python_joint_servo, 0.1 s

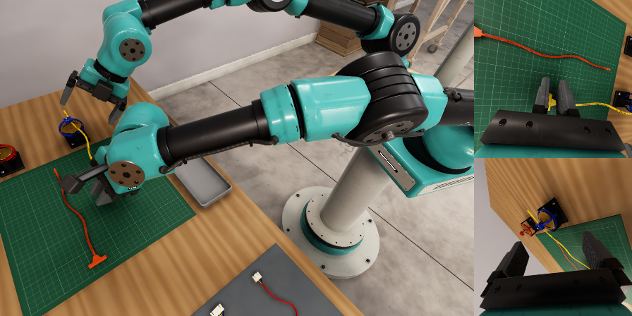R joints -4 68 39 155 -36 106, 940 -101 947, 64 6 -77, -77 9 -63, 94. L joints -3 70 41 149 -37 44, 925 108 879, 58 0 -82, 38 -89 27, 15. Camera 776 469 1351, -24 -62 -75, -95 29 6
right.servo_j([-0.068, 1.183, 0.676, 2.709, -0.632, 1.850])
right.gripper.move(0.094)
left.servo_j([-0.054, 1.228, 0.715, 2.598, -0.638, 0.772])
left.gripper.move(0.015)

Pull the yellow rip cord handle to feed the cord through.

right.servo_j([-0.070, 1.155, 0.717, 2.700, -0.620, 1.862])
left.servo_j([-0.061, 1.209, 0.720, 2.602, -0.653, 0.769])
left.gripper.move(0.045)
